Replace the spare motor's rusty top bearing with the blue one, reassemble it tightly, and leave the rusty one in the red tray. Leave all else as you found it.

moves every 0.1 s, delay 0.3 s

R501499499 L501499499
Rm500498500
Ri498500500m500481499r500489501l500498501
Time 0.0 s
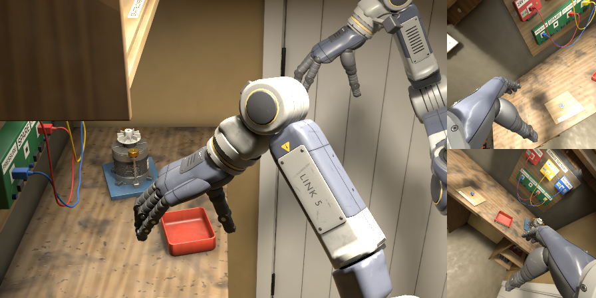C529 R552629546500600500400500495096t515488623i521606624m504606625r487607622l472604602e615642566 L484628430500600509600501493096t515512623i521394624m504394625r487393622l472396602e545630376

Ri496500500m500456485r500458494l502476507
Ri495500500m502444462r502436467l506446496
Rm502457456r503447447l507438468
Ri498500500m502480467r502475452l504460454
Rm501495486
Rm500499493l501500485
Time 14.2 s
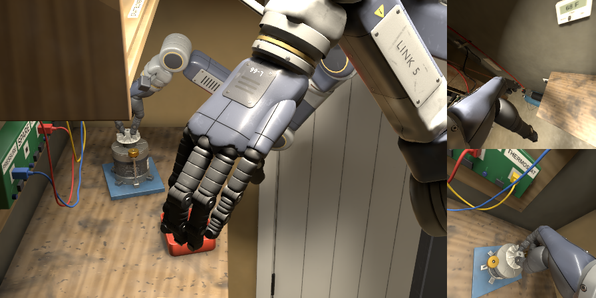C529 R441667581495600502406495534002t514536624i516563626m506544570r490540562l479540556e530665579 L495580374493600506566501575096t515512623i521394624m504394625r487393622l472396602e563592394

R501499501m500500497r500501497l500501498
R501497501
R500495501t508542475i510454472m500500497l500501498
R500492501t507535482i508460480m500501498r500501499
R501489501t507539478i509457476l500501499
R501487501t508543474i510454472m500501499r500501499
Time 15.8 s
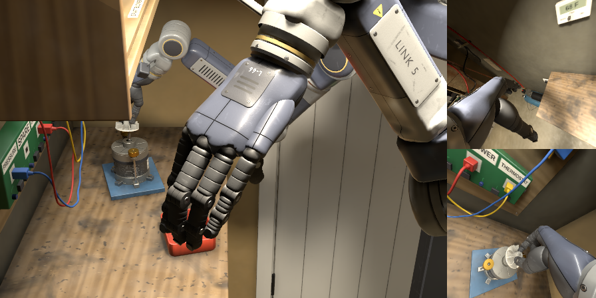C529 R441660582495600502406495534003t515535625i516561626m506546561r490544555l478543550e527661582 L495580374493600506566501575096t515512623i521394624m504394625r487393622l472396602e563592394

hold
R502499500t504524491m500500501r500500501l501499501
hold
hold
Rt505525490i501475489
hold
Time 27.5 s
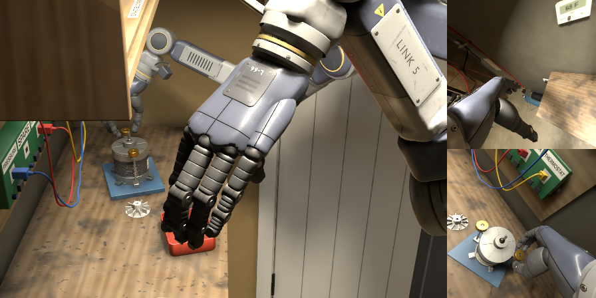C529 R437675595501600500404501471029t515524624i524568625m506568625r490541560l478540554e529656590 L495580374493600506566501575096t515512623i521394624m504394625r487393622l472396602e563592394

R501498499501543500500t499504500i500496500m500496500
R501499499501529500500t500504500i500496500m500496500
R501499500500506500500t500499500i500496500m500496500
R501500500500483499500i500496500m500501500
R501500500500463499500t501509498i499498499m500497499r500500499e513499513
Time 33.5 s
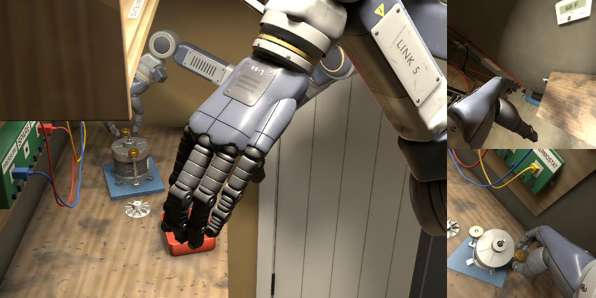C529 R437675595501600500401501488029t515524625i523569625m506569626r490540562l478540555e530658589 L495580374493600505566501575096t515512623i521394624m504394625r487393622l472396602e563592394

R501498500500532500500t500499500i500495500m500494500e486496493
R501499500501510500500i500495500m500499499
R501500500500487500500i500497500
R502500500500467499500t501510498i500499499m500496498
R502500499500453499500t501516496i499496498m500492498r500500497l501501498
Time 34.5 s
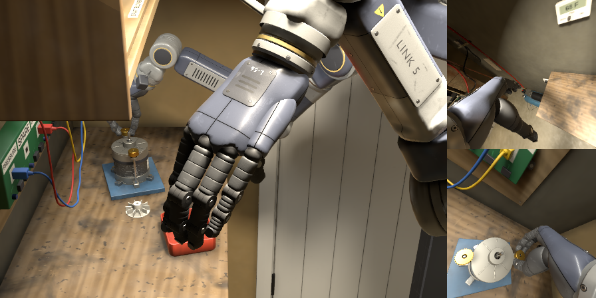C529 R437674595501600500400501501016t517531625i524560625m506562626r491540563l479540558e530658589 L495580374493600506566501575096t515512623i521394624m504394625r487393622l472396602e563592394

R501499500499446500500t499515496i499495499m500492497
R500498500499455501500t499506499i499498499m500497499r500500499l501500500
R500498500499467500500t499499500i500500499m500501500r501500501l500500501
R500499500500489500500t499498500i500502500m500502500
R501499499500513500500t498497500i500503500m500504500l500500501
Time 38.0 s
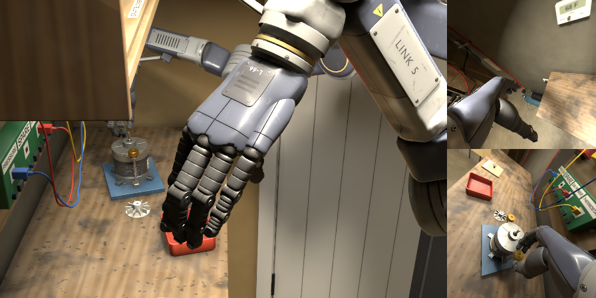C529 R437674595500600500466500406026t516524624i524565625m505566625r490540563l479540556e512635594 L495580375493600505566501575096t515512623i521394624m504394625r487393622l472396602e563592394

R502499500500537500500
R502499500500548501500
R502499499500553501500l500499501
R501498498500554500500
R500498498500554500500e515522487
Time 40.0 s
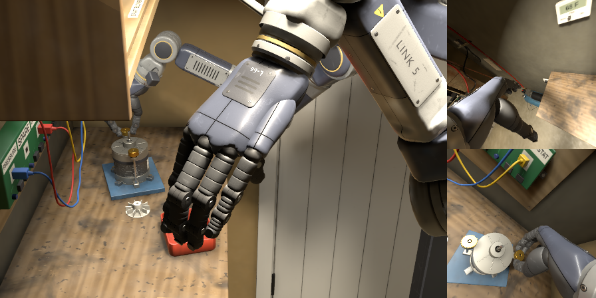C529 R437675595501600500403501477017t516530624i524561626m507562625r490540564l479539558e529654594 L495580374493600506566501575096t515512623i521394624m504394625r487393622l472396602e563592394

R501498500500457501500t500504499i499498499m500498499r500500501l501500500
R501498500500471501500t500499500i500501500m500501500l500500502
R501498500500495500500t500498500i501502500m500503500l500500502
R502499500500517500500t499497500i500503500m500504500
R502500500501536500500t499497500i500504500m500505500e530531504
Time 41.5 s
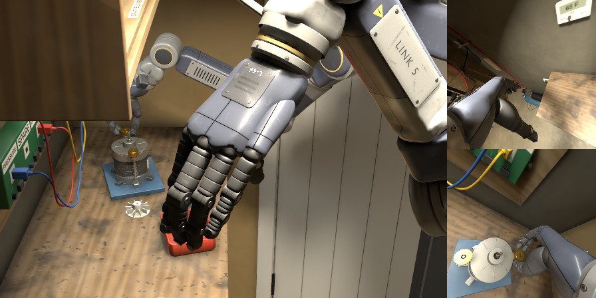C529 R437674595500600499405501531022t515528625i524565626m506566625r491540566l479539559e531659588 L495581374493600506566501575096t515512623i521394624m504394625r487393622l472396602e563592394

R501500500500483499500t501510497i499497498m500498498r499500499
R502500500500463499500t502517495i499496498m500495497r500500497l500500498
R502500500500451500500t502522493i498493497m500492497
R502499500499447500500t501519494r500500497l501500497e508490518
R501499500499446500500i498491497r500500497
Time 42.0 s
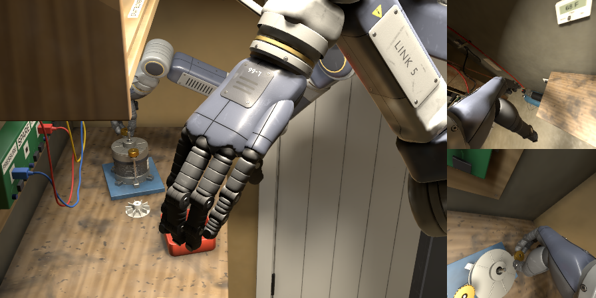C529 R437674595501600500415501553017t515529625i524560626m506563625r490540566l479539559e529659587 L495580374493600506566501575096t515512623i521394624m504394625r487393622l472396602e563592394

R500500500499445500500m499492497r500500497l501501497
R500499500499445500500r500500497
R500499500499445501500
R500499500499447501500t499514496i499494498m500495498r500500498l500500499
R500499500499457501500t499505499i500498500m500498500r500500501
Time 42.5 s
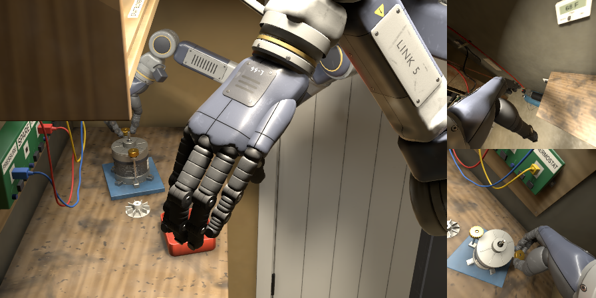C529 R437674595501600500409501458015t516531624i524561625m506562625r491540561l479540555e527650596 L495580374493600506566501575096t515512623i521394624m504394625r487393622l472396602e563592394

R500499499499471500500t500499500i500501500m500501500l500500501
R500499499500494500500t499498500i500502500m500503500
R501499499500516500500t499497500i500503500m500504500e515514504
R502499500500536500500t499497500i500504500m500505500
R502499500501548500500t499496499i500506499m500505500r500500502l500500502
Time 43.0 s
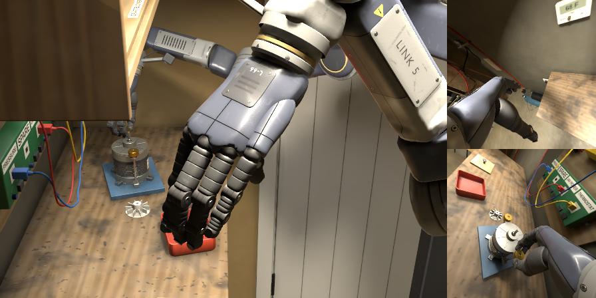C529 R437674595501600500461500408018t517529625i524562626m506562625r491540560l479540554e515636596 L495580374493600506566501575096t515512623i521394624m504394625r487393622l472396602e563592394

R502498499501553501500t499498499
R501498498500554501500t499499500i500503500
R500498498500554501500r500500502l500500502e515522488
R500498499500554500500t499504500i500497500m501496500r499500503l500499503
R501498499500554500500t500506500i500495500
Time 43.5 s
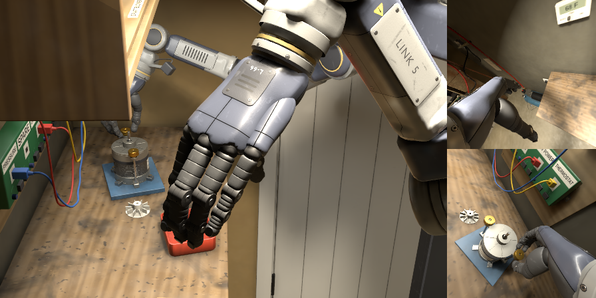C529 R437674595501600501408501462029t516524624i524568625m506569625r491540563l479540557e530654594 L495580375493600505566501575096t515512623i521394624m504394625r487393622l472396602e563592394

R501499499500552500500t500506500i500495500m500495500
R501499500500543501500t500505500i500495500m500495500
R501498500501529500500t500499500i500495500m500495500e485496493
R501499500501506499500i500495500m500495500
R501500500500483499500i500495500m500500499
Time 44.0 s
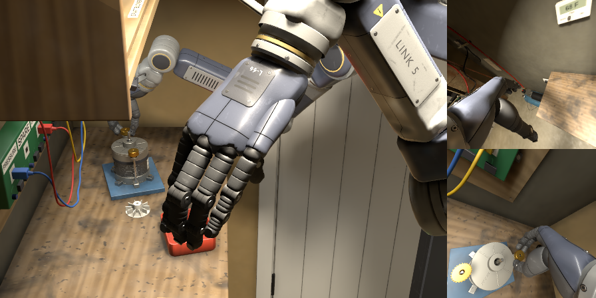C529 R437674595500600499417500555021t515529625i524564625m506564625r490540566l478539560e528659586 L495580374493600505566501575096t515512623i521394624m504394625r487393622l472396602e563592394

R502500500499463499500i499494500
R502500499500451499500t500506499i499498499m500497499e515495516
R502499500500447500500t501512497i498495497m500493498r500501498l501500498
R502499501499446500500t501518495i498493496m499490497r500500497
R502499501499446500500t500518495i498491497l501501497
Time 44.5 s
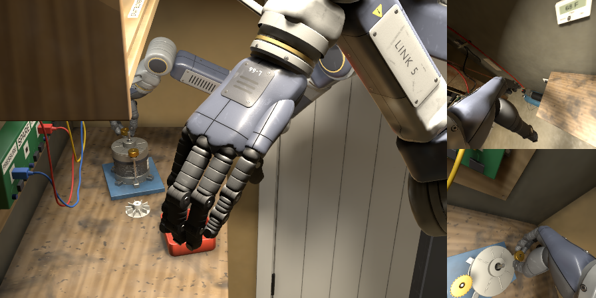C529 R437674595501600500407501536019t515527625i524560626m506563625r490540566l478539560e531658590 L495580374493600505566501575096t515512623i521394624m504394625r487393622l472396602e563592394

R501499501499446501500r500500497
R501498501499445501500m500491497r500500497l501500497
R501498501499447500500t499513496i499494498m500493497r500500498l500500498
R500498501499457500500t499504499i500498499m500498499r500500501l500500501
R500498500500469500500t500499500i500501500m500501500r500500502
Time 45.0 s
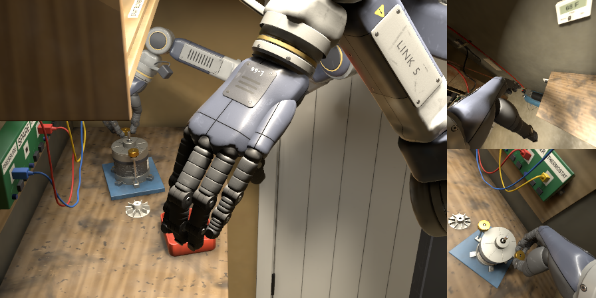C529 R437674595501600500414501449015t517530624i523559625m506561625r490540563l479540557e528650596 L495580374493600506566501575096t515512623i521394624m504394625r487393622l472396602e563592394

R500498500500483501500t499498500i500502500m500503500
Rt499497500i499502500m500504500
R502499500500498500500t499496500i499503500m500505500
Rt499496500i500507499m500505500r500500502l500500501
Rt498499500i500507499l500500502
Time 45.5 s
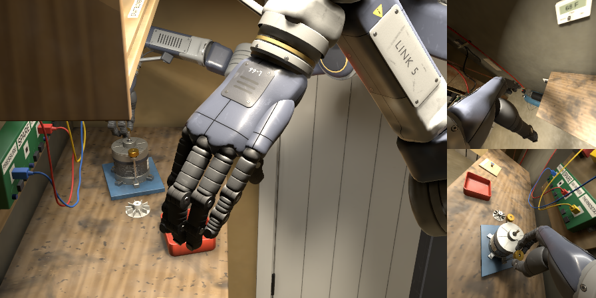C529 R437674595500600500465500406019t518528625i524562626m506562625r490540563l479540557e513634596 L495581374493600506566501575096t515512623i521394624m504394625r487393622l472396602e563592394

Ri500505500r500500502
R501499499500504500500i500501500r500500502
R502498499500514500500
R502499500500526500500e524523507
R502499500500540500500r500501500l500499501
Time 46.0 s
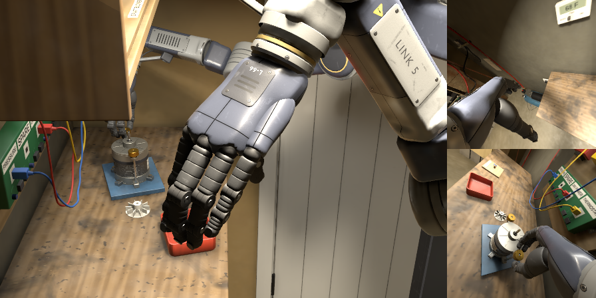C529 R437674595500600500466500406029t516525625i523570625m506568625r490540565l478540559e513634596 L495580374493600505566501575096t515512623i521394624m504394625r487393622l472396602e563592394

R502499499500549500500
R502499499500553501500
R501498498500554501500
R500498498500554500500l501500500e513520489
R500498499500554500500t500506499i500496500m500495500
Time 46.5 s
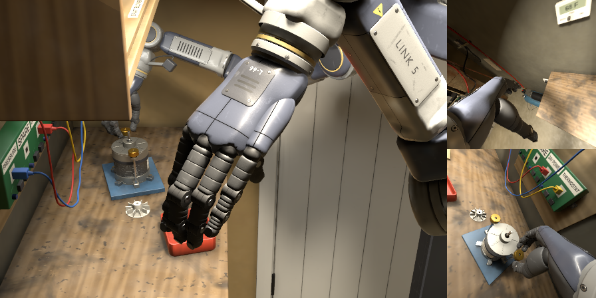C529 R437674595501600500415501447029t515525625i523569625m506568625r490540566l478539560e529651596 L495580375493600505566501575096t515512623i521394624m504394625r487393622l472396602e563592394

R501498500500554500500
R501499500500551501500t500506500
R501499500501541501500t500499500i500496500m500495500e483498489
R501499500501525500500i500496500m500495500
R501499500500501499500i500496500m501500500
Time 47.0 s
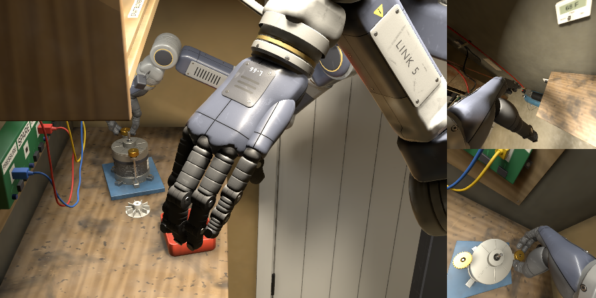C529 R437674595500600499410501543021t515529624i523566625m506564625r490540566l479539560e530659588 L495580374493600505566501575096t515512623i521394624m504394625r487393622l472396602e563592394

R502500500500479499500i500496500
R502500500500461499500i500496500m500501499
R502499500500450499500i500499500m500499499
R502499500499446500500t500507499i499498499m499495499r500500499l500500499e507488518
R502499500499445500500t501514497i499494498m500493498r500500497l500500497
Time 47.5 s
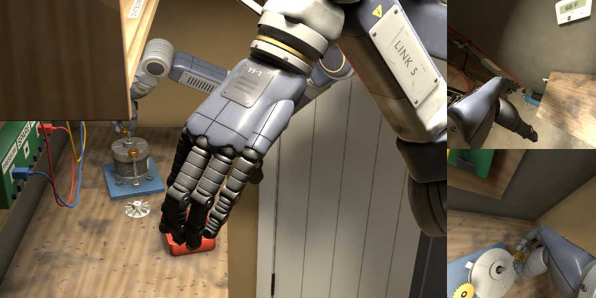C529 R437674595500600500418500557020t515527624i524561625m507563626r490540566l479539560e529658588 L495581374493600506566501575096t515512623i521394624m504394625r487393622l472396602e563592394

R501499500499446500500t501517495i499492497m500491497l501500497
R501499499499446500500i499491497r500500497
R501498499499445501500t500516495i498490497m499492497r500500497l501501497
R501498499499449501500t500510497i499494498m499495498r500500498l500500499
R501498499499459501500t500502500i500499500m500499500r500500501l500500501
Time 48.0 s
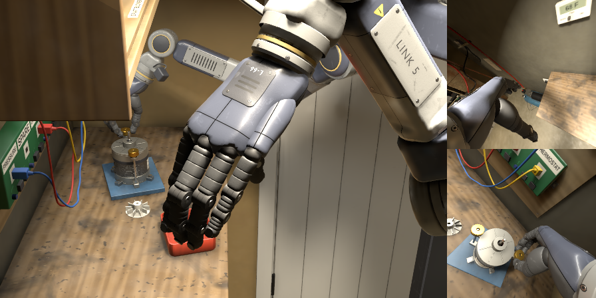C529 R437674595501600500407501464016t516530624i524561625m506561625r490540563l479539557e530651596 L495580374493600506566501575096t515512623i521394624m504394625r487393622l472396602e563592394

R501498500500475501500t500499500i500501500m501502500
R501498500501499500500t500498500i500503500m501503500
R502499500501522500500t499497500i500504500m500504500e519518506
R503499500500540500500t499497500i500504500m500505500
R502499500500550500500
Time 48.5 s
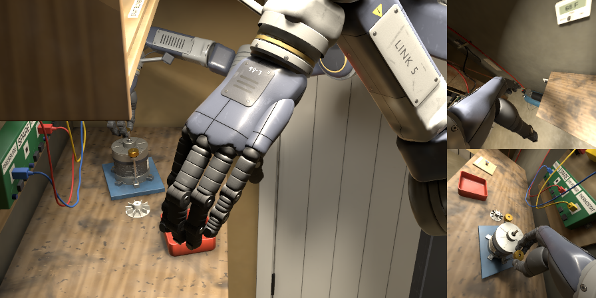C529 R437674595500600500461500408019t517528624i524562626m506562625r490540563l479539557e515636597 L495581374493600505566501575096t515512623i521394624m504394625r487393622l472396602e563592394

R501499499500553501500t499500500i500504500m500504500r500500501l500500501
R501499499500554501500t499500500r500500502l500500502
R501499499500554500500e513519490
R501498499500554500500t499506500i500495500m500496500r500500502
R501498499500554500500l500500501
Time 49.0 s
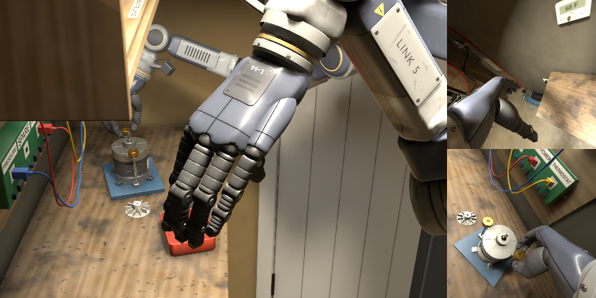C529 R437674595500600500406500465027t516525624i524567625m506568625r490540564l479539558e532653596 L495580375493600505566501575096t515512623i521394624m504394625r487393622l472396602e563592394

R501499499500551500500i500494500m500496500
R501499500501541500500t500500499i499494500m500495500e481498489
R501499500501525500500t501499500i500494500
R501499500501501500500t501502500i500499500m499500500
R502500500500479499500t501510498i499498499m500498499r500500499l500500499
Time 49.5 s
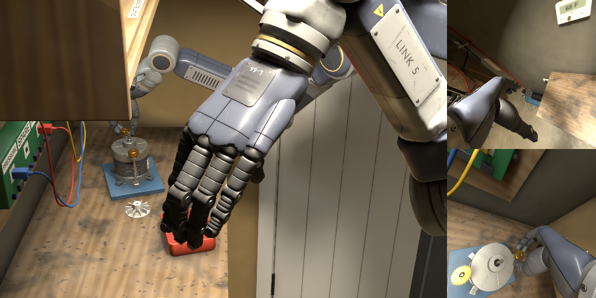C529 R437674595500600499418500557020t514529625i524563626m506564625r490540566l479539560e528657589 L495580374493600505566501575096t515512623i521394624m504394625r487393622l472396602e563592394

R502500500499461499500t501517496i499496498m500495498r500500497l501500497
R502499501499450500500t501519494i498493497m500493497e514494517
R501499501500446500500i499492497r500500497
R500499501500445500500t500517494i498491497m500491496r500500497l501500497
R500499501499445500500t499517495m500492497
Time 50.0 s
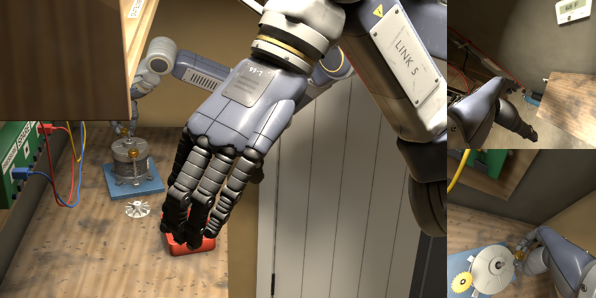C529 R437674595501600499406501533016t516531624i524561626m506563625r490540564l479539558e533657593 L495580374493600506566501575096t515512623i521394624m504394625r487393622l472396602e563592394

R500499500499445501500r500500497
R500499500499446501500r500500497l500500498
R500498500499449501500t499512497i499494499m500495499r500500499
R500498500499459501500t500503499i500499500m500499500r500500501l500500501
R500499499499474500500t500499500i500501500m500501500
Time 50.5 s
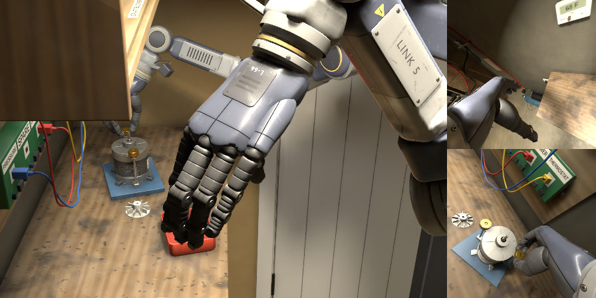C529 R437674595501600501416501446016t516531624i523560625m506562625r491540561l480539555e528648598 L495580374493600505566501575096t515512623i521394624m504394625r487393622l472396602e563592394

R500499499500498500500t500498500i500502500m500503500e498495500
R501499499500521500500t499497500i500504500m500504500e519516506
R502499500500539500500t499497500i500506500m500505500r500500501
R502498500500550501500t499497499r500500502l500500502
R502498499500554501500r499501503
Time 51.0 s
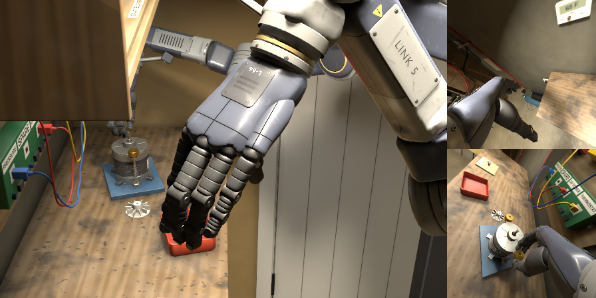C529 R437674595501600501453501412021t517528625i524563626m506564625r491540561l479539555e519638599 L495581374493600506566501575096t515512623i521394624m504394625r487393622l472396602e563592394

R501498498500554500500t499499500r499501503
R500498498500554500500m500501500r500500502l500500502e513518491
R500498499500554501500t499505500i500494499m500496500r500500503l500500503
R501499500500554501500
R501499499500551500500t500506500i500494500
